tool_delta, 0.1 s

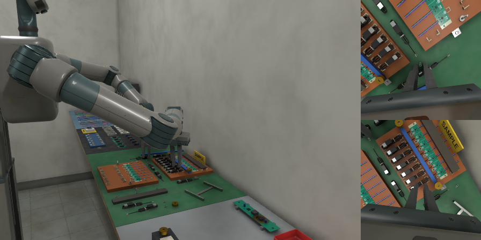R -11 502 1261, 5 98 20, 96 1 -27, 18. L -183 537 1471, 0 100 0, -100 0 5, 18. Base. Camera 565, 0 22 98, 100 -1 0

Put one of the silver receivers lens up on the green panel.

R514578503493501526500 L500500500500500500500 B500500500
